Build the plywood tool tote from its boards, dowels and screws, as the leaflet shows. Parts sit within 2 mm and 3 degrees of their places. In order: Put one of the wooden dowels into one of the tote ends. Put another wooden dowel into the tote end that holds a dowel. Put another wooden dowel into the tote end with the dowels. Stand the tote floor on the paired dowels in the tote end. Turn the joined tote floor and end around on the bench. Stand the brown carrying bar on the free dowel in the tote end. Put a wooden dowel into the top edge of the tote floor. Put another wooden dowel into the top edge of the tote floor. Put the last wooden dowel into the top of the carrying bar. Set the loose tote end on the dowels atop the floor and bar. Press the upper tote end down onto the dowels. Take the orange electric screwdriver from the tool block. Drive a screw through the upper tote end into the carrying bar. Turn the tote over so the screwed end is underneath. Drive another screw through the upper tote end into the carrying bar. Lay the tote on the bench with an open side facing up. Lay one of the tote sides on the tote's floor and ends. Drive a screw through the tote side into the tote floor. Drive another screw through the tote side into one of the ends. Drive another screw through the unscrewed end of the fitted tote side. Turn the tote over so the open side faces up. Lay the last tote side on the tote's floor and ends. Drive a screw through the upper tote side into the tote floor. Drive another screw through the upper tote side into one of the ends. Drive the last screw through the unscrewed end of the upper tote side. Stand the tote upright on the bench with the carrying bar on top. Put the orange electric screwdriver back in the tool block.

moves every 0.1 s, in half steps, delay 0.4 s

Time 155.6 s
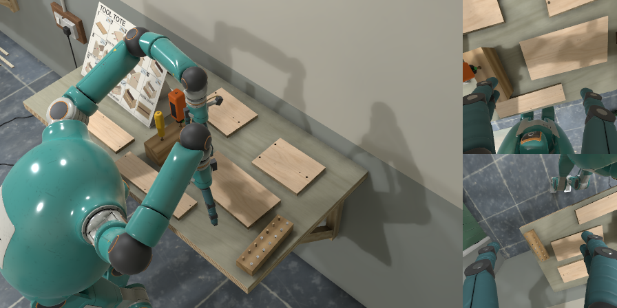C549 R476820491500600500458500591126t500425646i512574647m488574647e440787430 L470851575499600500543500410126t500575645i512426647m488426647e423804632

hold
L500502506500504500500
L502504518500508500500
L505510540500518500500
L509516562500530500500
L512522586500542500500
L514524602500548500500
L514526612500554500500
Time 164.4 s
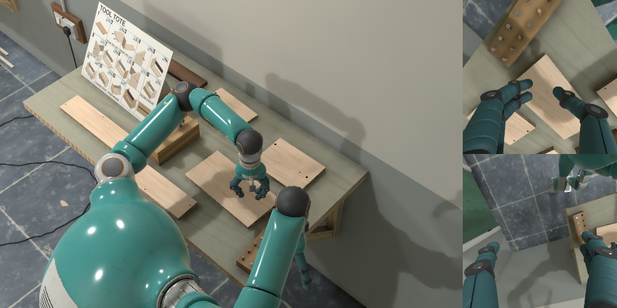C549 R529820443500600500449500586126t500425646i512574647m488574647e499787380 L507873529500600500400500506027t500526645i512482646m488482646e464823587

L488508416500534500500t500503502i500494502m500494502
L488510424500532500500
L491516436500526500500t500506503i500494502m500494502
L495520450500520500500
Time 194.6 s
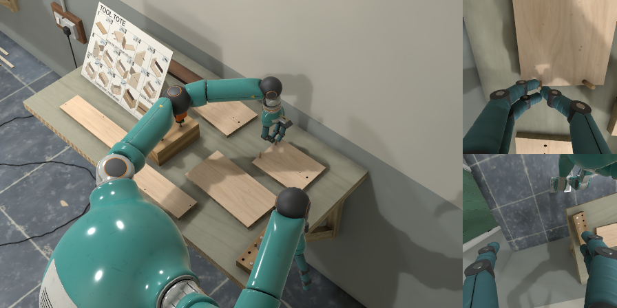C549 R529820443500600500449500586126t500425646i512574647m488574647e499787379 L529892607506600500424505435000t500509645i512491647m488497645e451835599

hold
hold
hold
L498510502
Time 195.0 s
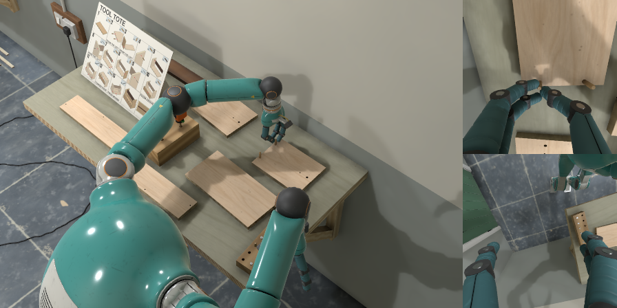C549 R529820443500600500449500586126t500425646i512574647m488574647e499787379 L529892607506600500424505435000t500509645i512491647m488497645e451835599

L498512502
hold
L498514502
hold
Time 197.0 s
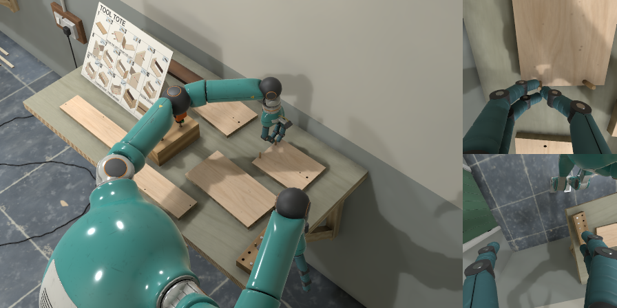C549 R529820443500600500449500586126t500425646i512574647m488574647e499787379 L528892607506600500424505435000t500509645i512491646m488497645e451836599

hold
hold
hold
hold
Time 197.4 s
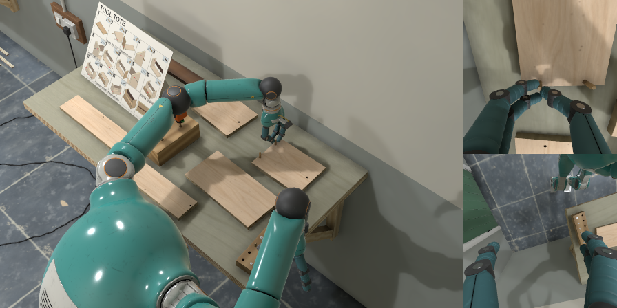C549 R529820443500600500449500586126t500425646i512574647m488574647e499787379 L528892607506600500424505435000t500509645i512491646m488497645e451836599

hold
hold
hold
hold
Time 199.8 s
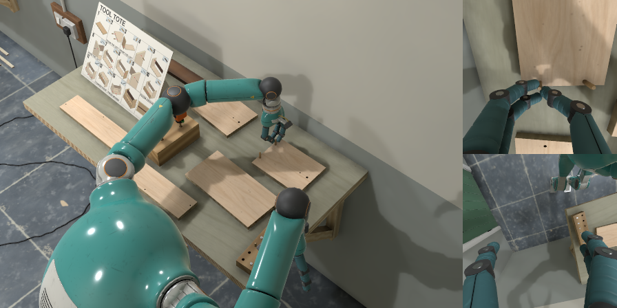C549 R529820443500600500449500586126t500425646i512574647m488574647e499787379 L528892607506600500424505435000t500509645i512491646m488497645e451836599

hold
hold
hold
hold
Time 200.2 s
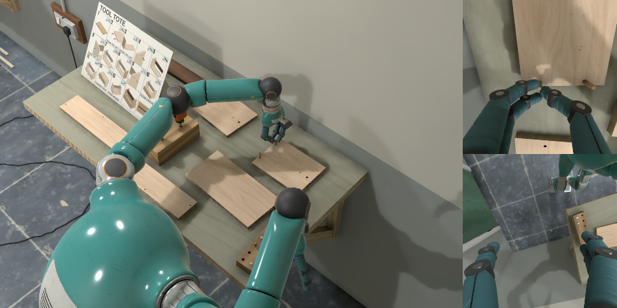C549 R529820443500600500449500586126t500425646i512574647m488574647e499787379 L528892607506600500424505435000t500509645i512491646m488497645e451836599

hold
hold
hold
Le502498500
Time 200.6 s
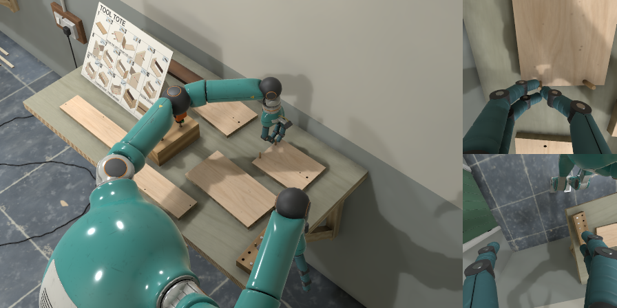C549 R529820443500600500449500586126t500425646i512574647m488574647e499787379 L528892607506600500424505435000t500509645i512491646m488497645e451836599

Le504484498
Le502472496
Le502470496
L500502500e502476496
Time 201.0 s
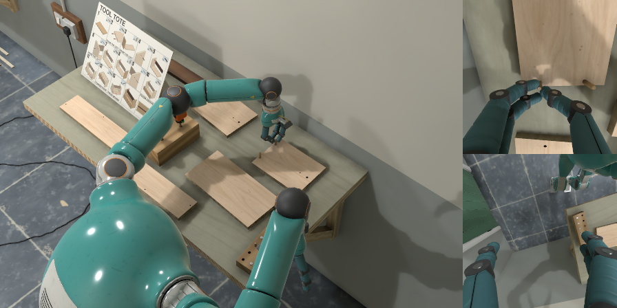C549 R529820443500600500449500586126t500425646i512574647m488574647e499788380 L528893607506600500424504435000t500509645i512491646m488497645e451836599

Le504472494
hold
hold
hold
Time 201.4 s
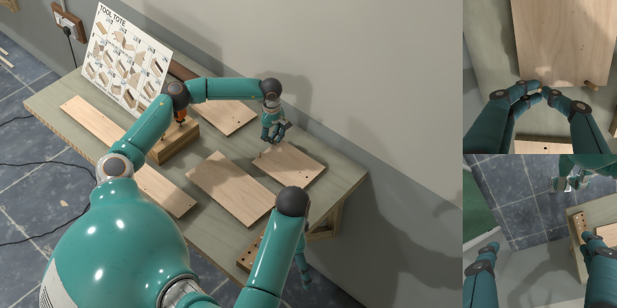C549 R529820443500600500449500586126t500425646i512574647m488574647e499788380 L528894608506600500424504435000t500509645i512492646m488497645e451830598

hold
Li500504499
Lt500499500i500502500
Lt500501500i500499500
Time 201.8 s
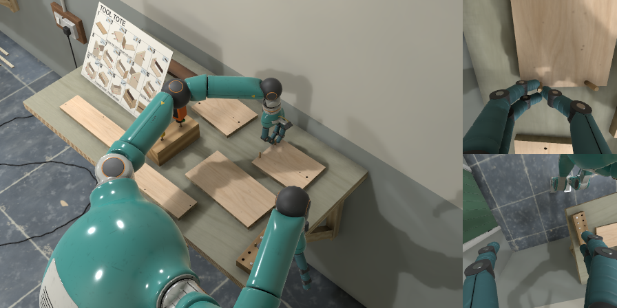C549 R529820443500600500449500586126t500425646i512574647m488574647e499787380 L528893608506600500424504435000t500510645i512490647m488497645e451827598

Lt500502500i500498500m500498500
Lt500503500i500497500m500496500
Lt500504500i500496500m500495500
Lt500506500i500493500m500490501
Lt500505500i500495500m500490501
Lt500504500m500492501
Lm500496501
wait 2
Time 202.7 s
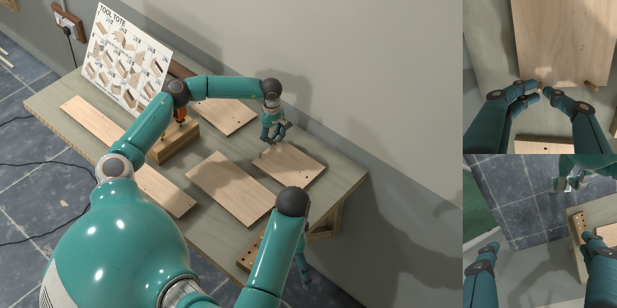C549 R529820443500600500449500586126t500425646i512574647m488574647e499787379 L528894608506600500424504435011t500515645i512485646m488489645e451827598

L500500500m500499500
L500496500
L500492500
L500482500
L500472498
L496468482500506500500
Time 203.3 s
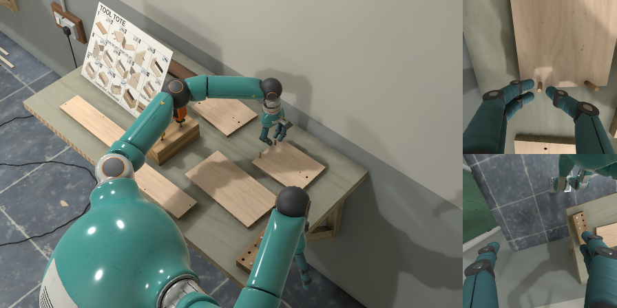C549 R529820443500600500449500586126t500425646i512574647m488574647e499787379 L528894608506600500424504435018t500518645i512483647m488483646e451827598

L493468462500514500500e490476500
L489474434500524502500e488470498
L486480406500534502500
L482486388502540502500
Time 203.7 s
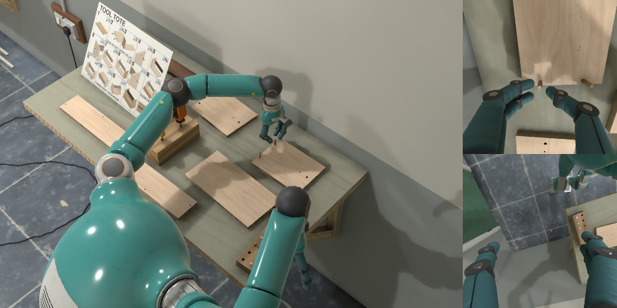C549 R529820443500600500449500586126t500425646i512574647m488574647e499787379 L528889607506600500424504435018t500518645i512483647m488483646e451825598

L481488380502542502500
L481488374500544502500
L479490374500544502500
L479490374500546502500
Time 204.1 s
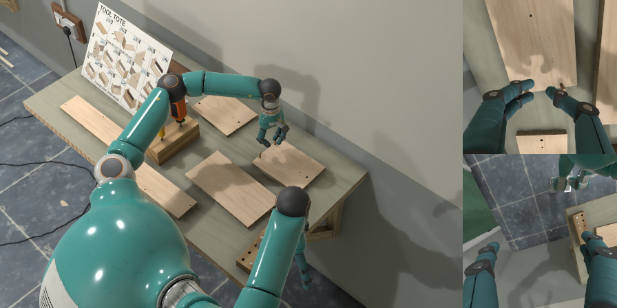C549 R529820443500600500449500586126t500425646i512574647m488574647e499787380 L526884591505600499412504452018t500518645i512483647m488483646e448819598

L481490374500546502500e533480471
L481490376500544502500
L481490376502544502500
L479490374502544502500
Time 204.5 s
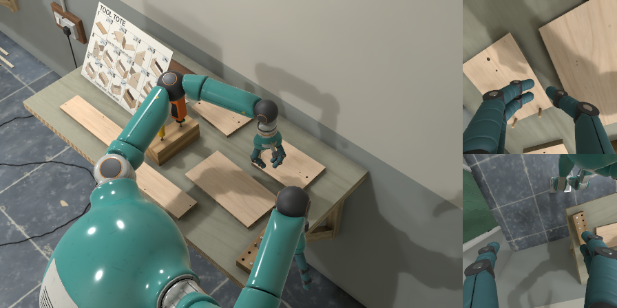C549 R529820443500600500449500586126t500425646i512574647m488574647e499787380 L521881564504600499402503483018t500518645i512483647m488483646e452817595

L479490376500544502500
L481490378500544502500e553484439
L481492380500544502500
L484502398500536502500
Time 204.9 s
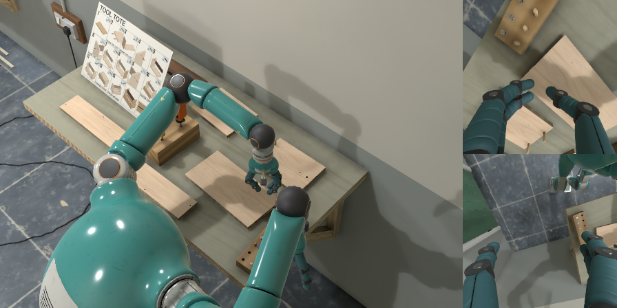C549 R529820443500600500449500586126t500425646i512574647m488574647e499787380 L517879537502600499401502517018t500518645i512483647m488483646e461813586

L488516424500526502500
L493526452500518500500
L498532478
L500528492
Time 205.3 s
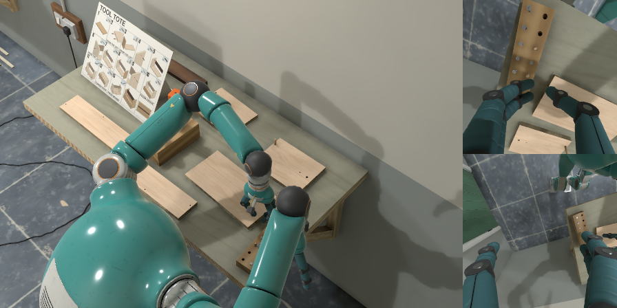C549 R529820443500600500449500586126t500425646i512574647m488574647e499787380 L512877511501600499412501547018t500518645i512483647m488483646e472811572

L500518498
L500510500
hold
hold
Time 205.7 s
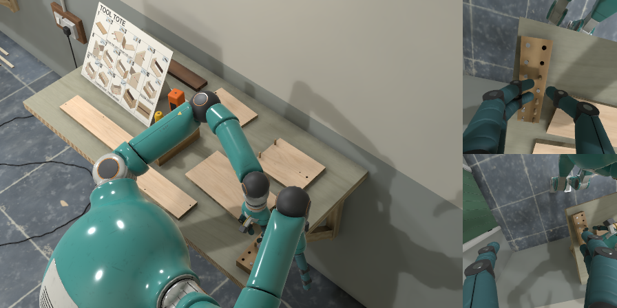C549 R529820443500600500449500586126t500425646i512574647m488574647e499787380 L511883502500600500417500556018t500518645i512483647m488483646e476814568

hold
hold
L500502502500502500500
L500504502
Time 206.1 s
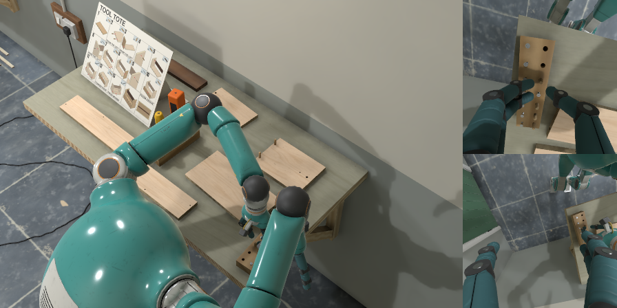C549 R529820443500600500449500586126t500425646i512574647m488574647e499787380 L511884502500600500417501556018t500518645i512483647m488483646e477815568

L500510502
L500514500500500502500
L498518500
L500520502e502502498
L500520502e502502498
L500516500
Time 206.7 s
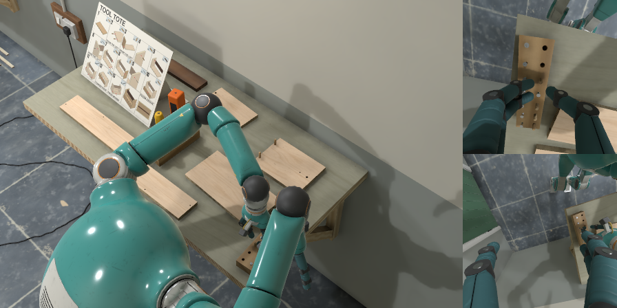C549 R529820443500600500449500586126t500425646i512574647m488574647e499787380 L511886503500600500418500557018t500518645i512483647m488483646e477816568

L500512500
L500506500
L500504500
hold
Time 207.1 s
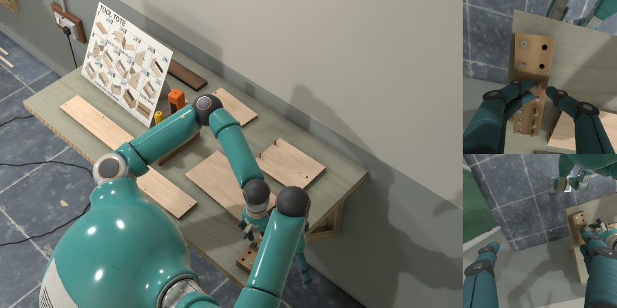C549 R529820443500600500449500586126t500425646i512574647m488574647e499787379 L511890503499600500418500557018t500518645i512483647m488483646e477817568

hold
Li500499501
Lt500496500i500503501m500503501
L500500500502502500500t500495500i500504501m500504501
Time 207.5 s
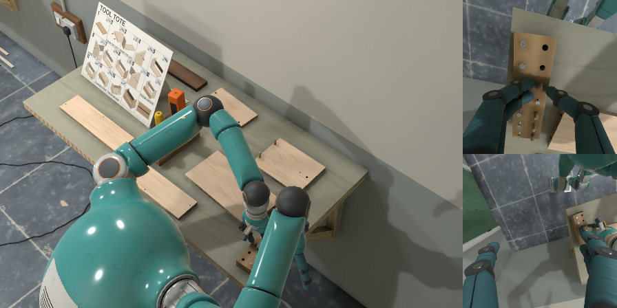C549 R529820443500600500449500586126t500425646i512574647m488574647e499787379 L511891503500600499418500557017t500518645i512484646m488483646e478817568

L498498500t500495500i500505500m500504500
L498498502t500495500i500506500m500506500
Lt500495500i500506500m500506500
Lt500495500i500505500m500505500
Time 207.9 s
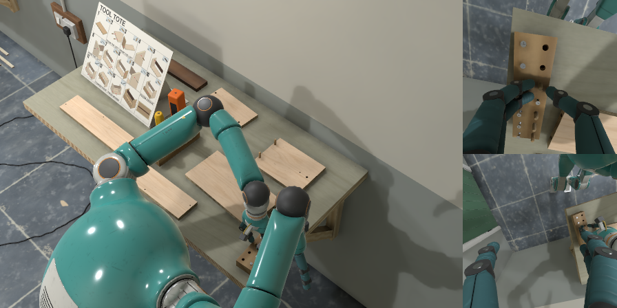C549 R529820443500600500449500586126t500425646i512574647m488574647e499787379 L511891503500600499418500557015t500516645i512485647m488484647e478817568

Lt500495500i500506500m500506500
Lt500498499i500503498m500502499
Lt500496497i500505497m500502498
hold
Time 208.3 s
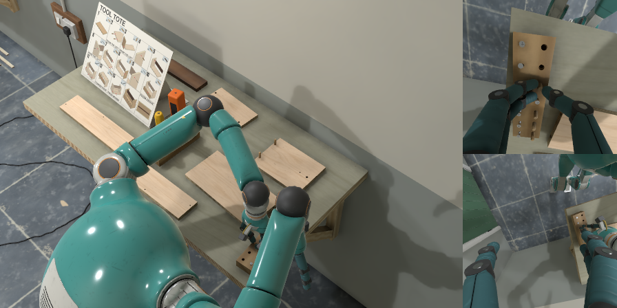C549 R529820443500600500449500586126t500425646i512574647m488574647e499787379 L511891503500600500418500558003t500510646i512490647m488490647e477817568

Lt500495498i500507498m500503499
hold
hold
hold
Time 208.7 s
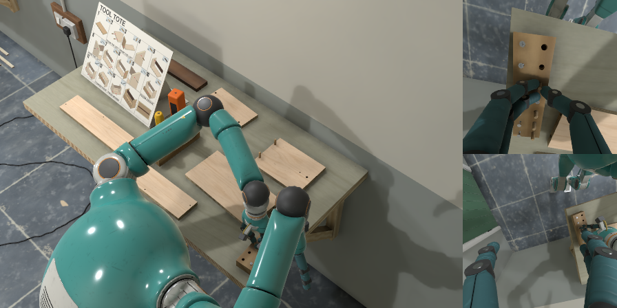C549 R529820443500600500449500586126t500425646i512574647m488574647e499787379 L511890503500600500418500557000t500509645i512491647m488495645e477817568

hold
hold
hold
L500496500
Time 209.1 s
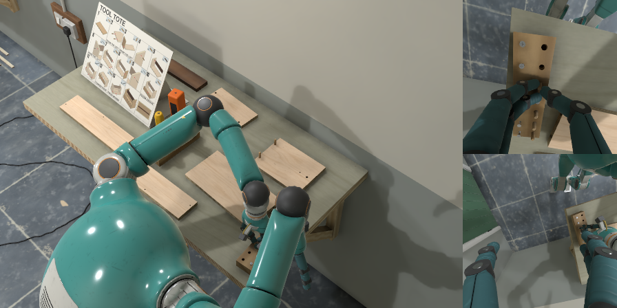C549 R529820443500600500449500586126t500425646i512574647m488574647e499787379 L511890503500600500418500557000t500509645i512491647m488497645e477817568

L500490500
L500482500500498500500
L502474500
L504464504498496500500
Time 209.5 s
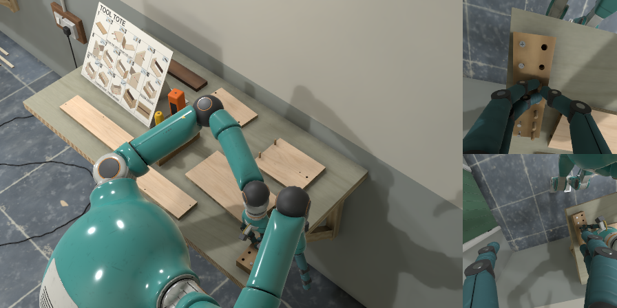C549 R529820443500600500449500586126t500425646i512574647m488574647e499787379 L511890503500600500418500557000t500509645i512491648m488497645e477817568

L506456512498494500500
L515452526500488500500
L523450540500482500500
L531448551500478500500
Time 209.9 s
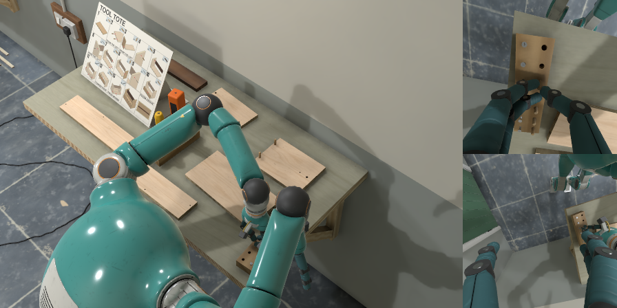C549 R529820443500600500449500586126t500425646i512574647m488574647e499787379 L511886503500600500418500557000t500509645i512491648m488497645e476814568

L535446559500476500500e476476516
L535448561500474500500
L535450563500472500500
L537458567502470500500
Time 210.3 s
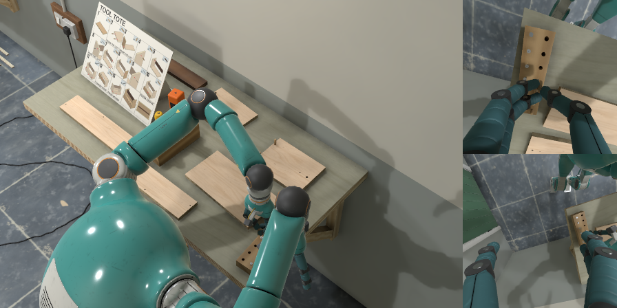C549 R529820443500600500449500586126t500425646i512574647m488574647e499787379 L515875509500600499412500547000t500509645i512491648m488497645e472810572

L541468569502470500500
L544480573500468500500
L544490575500468500500e496502506
L544500577500468500500e498504504
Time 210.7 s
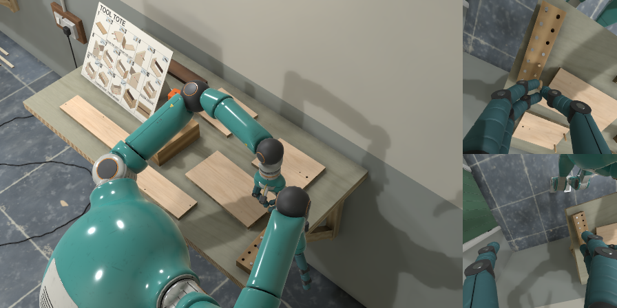C549 R529820443500600500449500586126t500425646i512574647m488574647e499787380 L523864523500600499404500529000t500509645i512491648m488497645e468807575

L546506575500468500500
L544518573500468500500
L541528571502470500500
L539540567502470498500
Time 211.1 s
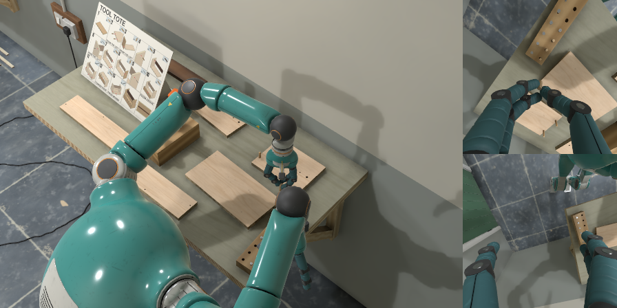C549 R529820443500600500449500586126t500425646i512574647m488574647e499787379 L532861539499600499400500506000t500509645i512491648m488497645e468807576

L539548565502472498500
L537552561500474500500
L535554561500474500500
L531554551500478498500
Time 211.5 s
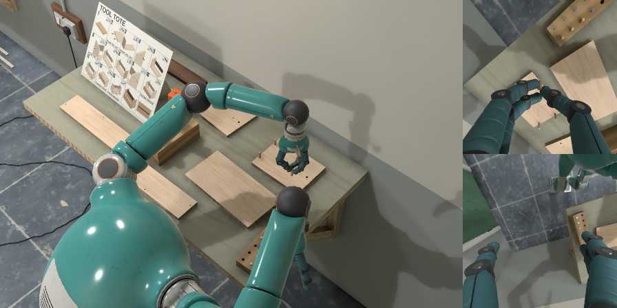C549 R529820443500600500449500586126t500425646i512574647m488574647e499787379 L542865555499600499402499482000t500509645i512491648m488497645e471813576

L525552539502482498500
L514546524502490500500
L508542512500494500500
L504530504
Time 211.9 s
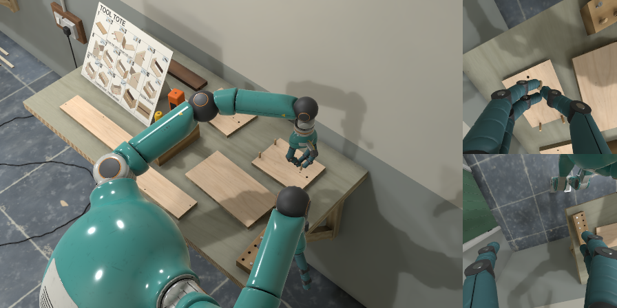C549 R529820443500600500449500586126t500425646i512574647m488574647e499787379 L549877568499600499407499463000t500509645i512491648m488497645e476822573

L500518500
L500506500
hold
hold
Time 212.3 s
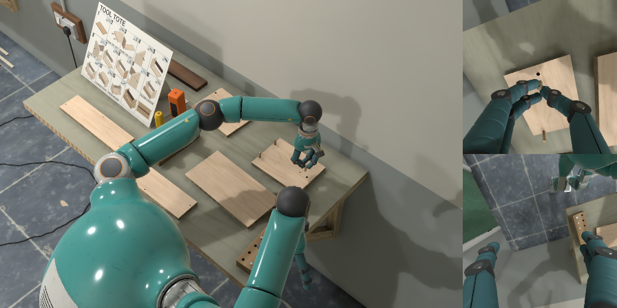C549 R529820443500600500449500586126t500425646i512574647m488574647e499787379 L552887572499600499410499456000t500509645i512491648m488497645e478827572

Lt500496499i500508497
hold
hold
hold
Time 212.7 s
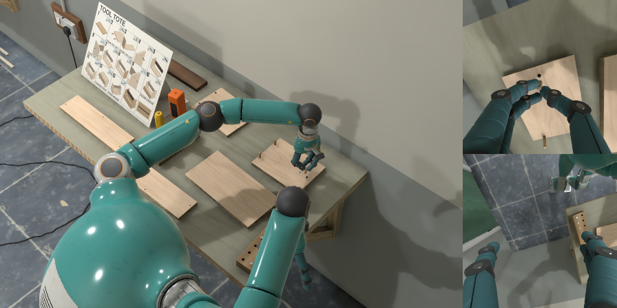C549 R529820443500600500449500586126t500425646i512574647m488574647e499787379 L552888573500600499410500456000t500509645i512491648m488497645e478827573

L500502498500500498500
L502504496500500496500
L502504496500500494500
L502504496500500494500
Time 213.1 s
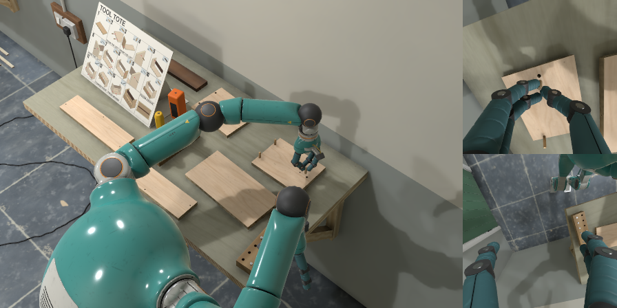C549 R529820443500600500449500586126t500425646i512574647m488574647e499787379 L552888572500600499410500456000t500509646i512492647m488497645e478827573

L502504498498500494500
L502504498
L502502498500500498500
hold
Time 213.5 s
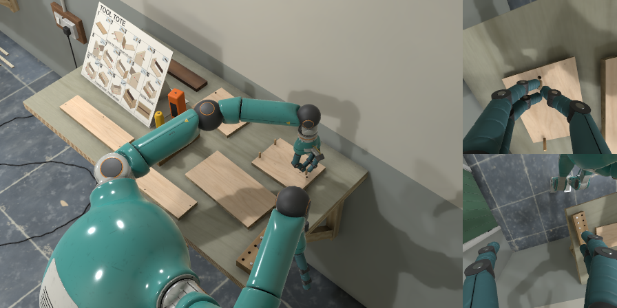C549 R529820443500600500449500586126t500425646i512574647m488574647e499787380 L553889572503600499410502456000t500509646i512492647m488497645e476827575

hold
hold
hold
hold
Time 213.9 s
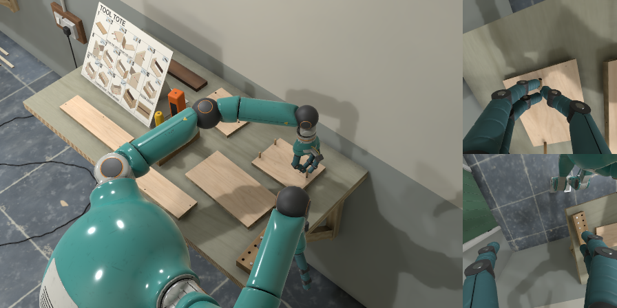C549 R529820443500600500449500586126t500425646i512574647m488574647e499787379 L553889571505600499410504456000t500509646i512492647m488497645e475827576

L502500498
L502502496
L502504496
L500506500
L500508502
L500508502
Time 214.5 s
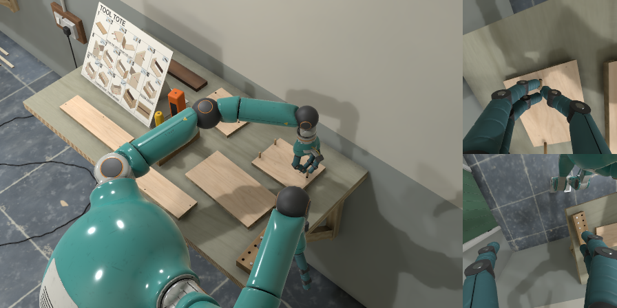C549 R529820443500600500449500586126t500425646i512574647m488574647e499787379 L553889571505600499410504456000t500509646i512492647m488497645e476827576

L500506502
L500504500
L500504500
hold
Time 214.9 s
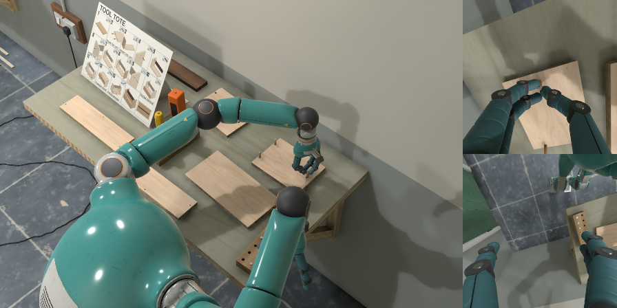C549 R529820443500600500449500586126t500425646i512574647m488574647e499787379 L553891571505600499410504456000t500509646i512492647m488497645e476828576

hold
hold
hold
hold
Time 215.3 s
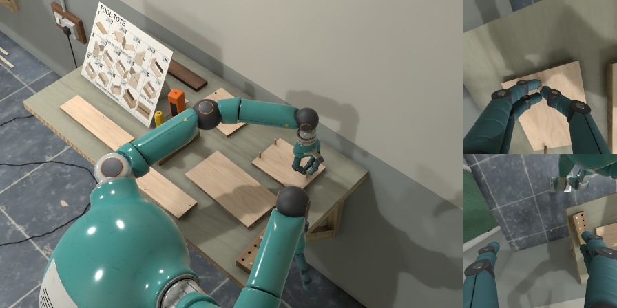C549 R529820443500600500449500586126t500425646i512574647m488574647e499787379 L553891571506600499410504456000t500509646i512492647m488497645e476828576

L500504500498500498500
hold
L498502502
hold
hold
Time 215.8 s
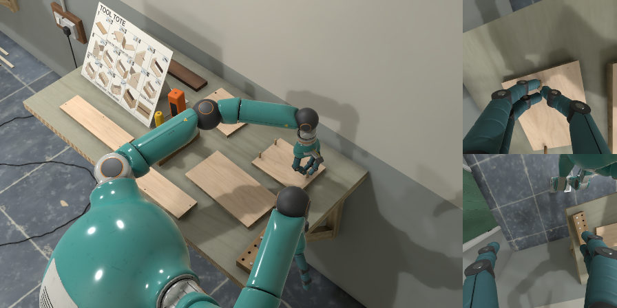C549 R529820443500600500449500586126t500425646i512574647m488574647e499787379 L553891571506600498410505456000t500509646i512492647m488497645e475828576

hold
hold
L502500498
L502498498
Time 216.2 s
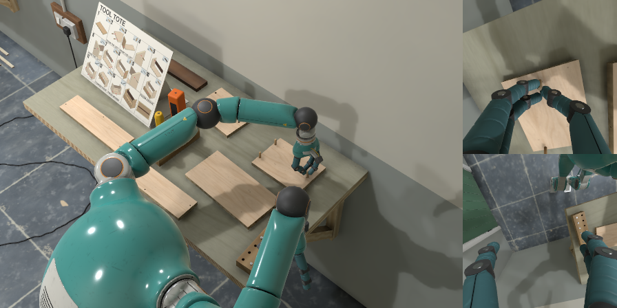C549 R529820443500600500449500586126t500425646i512574647m488574647e499787379 L553891571506600498410505456000t500509646i512492647m488497645e475828577

L500496498
L500494500
L500494502
hold
L500502500
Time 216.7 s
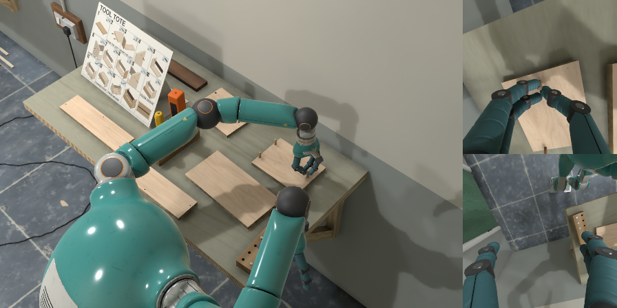C549 R529820443500600500449500586126t500425646i512574647m488574647e499787380 L553891571506600498410505456000t500509646i512492647m488497645e475828576

L500504502
L498506502
L498506502
L500506502
